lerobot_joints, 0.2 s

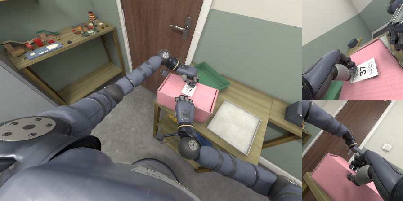R joints 35 29 -85 128 -46 -74 79, 445 27 133, 73 25 -64, 60 21 77, 15, tips 15 32 124, 21 61 125, 4 62 125, -13 62 122, -28 64 109. L joints 52 17 -40 71 93 -67 -58, 598 -15 132, 5 -43 -90, -8 90 -43, 0, tips 15 -48 122, 22 -55 126, 4 -50 125, -13 -51 122, -28 -53 110. Torso joints 662. Base. Camera 116 28 583, 53 23 -81, 39 -92 0
{"right_j1.pos": 35.3, "right_j2.pos": 28.8, "right_j3.pos": -84.8, "right_j4.pos": 127.8, "right_j5.pos": -45.9, "right_j6.pos": -73.5, "right_j7.pos": 78.9, "right_grip.pos": 15, "right_thumb_x.pos": 15.5, "right_thumb_y.pos": 32.2, "right_thumb_z.pos": 124.4, "right_index_x.pos": 21.2, "right_index_y.pos": 61.4, "right_index_z.pos": 125.1, "right_middle_x.pos": 4.2, "right_middle_y.pos": 62.0, "right_middle_z.pos": 125.2, "right_ring_x.pos": -12.6, "right_ring_y.pos": 62.5, "right_ring_z.pos": 121.5, "right_little_x.pos": -28.0, "right_little_y.pos": 63.9, "right_little_z.pos": 109.1, "left_j1.pos": 51.6, "left_j2.pos": 16.7, "left_j3.pos": -40.5, "left_j4.pos": 71.1, "left_j5.pos": 92.7, "left_j6.pos": -67.4, "left_j7.pos": -57.9, "left_grip.pos": 0, "left_thumb_x.pos": 15.0, "left_thumb_y.pos": -47.9, "left_thumb_z.pos": 122.0, "left_index_x.pos": 21.9, "left_index_y.pos": -54.7, "left_index_z.pos": 125.6, "left_middle_x.pos": 3.9, "left_middle_y.pos": -50.3, "left_middle_z.pos": 124.6, "left_ring_x.pos": -12.8, "left_ring_y.pos": -50.7, "left_ring_z.pos": 121.7, "left_little_x.pos": -27.6, "left_little_y.pos": -53.4, "left_little_z.pos": 109.6, "t1.pos": 662.3, "forward.pos": 0.0, "left.pos": 0.0, "turn_left.pos": 0.0}

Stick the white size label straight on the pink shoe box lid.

{"right_j1.pos": 33.8, "right_j2.pos": 29.3, "right_j3.pos": -86.7, "right_j4.pos": 123.1, "right_j5.pos": -49.5, "right_j6.pos": -71.0, "right_j7.pos": 83.9, "right_grip.pos": 15, "right_thumb_x.pos": 15.4, "right_thumb_y.pos": 32.5, "right_thumb_z.pos": 124.2, "right_index_x.pos": 21.2, "right_index_y.pos": 61.0, "right_index_z.pos": 125.1, "right_middle_x.pos": 4.3, "right_middle_y.pos": 61.9, "right_middle_z.pos": 125.2, "right_ring_x.pos": -12.6, "right_ring_y.pos": 62.5, "right_ring_z.pos": 121.5, "right_little_x.pos": -28.0, "right_little_y.pos": 64.0, "right_little_z.pos": 109.1, "left_j1.pos": 51.5, "left_j2.pos": 16.5, "left_j3.pos": -40.7, "left_j4.pos": 70.3, "left_j5.pos": 92.6, "left_j6.pos": -67.6, "left_j7.pos": -58.3, "left_grip.pos": 0, "left_thumb_x.pos": 16.3, "left_thumb_y.pos": -55.8, "left_thumb_z.pos": 118.8, "left_index_x.pos": 20.7, "left_index_y.pos": -45.9, "left_index_z.pos": 122.2, "left_middle_x.pos": 4.6, "left_middle_y.pos": -47.3, "left_middle_z.pos": 123.8, "left_ring_x.pos": -12.7, "left_ring_y.pos": -51.3, "left_ring_z.pos": 121.7, "left_little_x.pos": -27.6, "left_little_y.pos": -53.3, "left_little_z.pos": 109.6, "t1.pos": 662.1, "forward.pos": 0.0, "left.pos": 0.0, "turn_left.pos": 0.0}
